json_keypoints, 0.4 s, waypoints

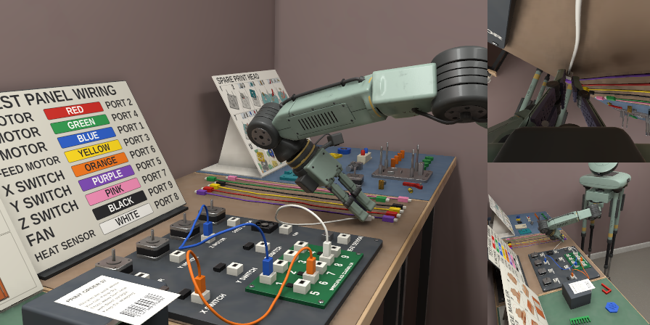R 604 -136 882, -72 17 -67, 4 -96 -29, 10. Base. Camera 1065 800 1199, -23 -95 -22, -97 23 0
{"arm": {"points": [691.0, -157.1, 962.1, 603.6, -122.1, 886.2, 604.8, -150.8, 877.5]}, "base": [0.0, 0.0, 0.000]}

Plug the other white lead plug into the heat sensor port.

{"arm": {"points": [647.2, -138.4, 1048.2, 601.4, -118.1, 938.7, 604.0, -137.8, 935.8]}}
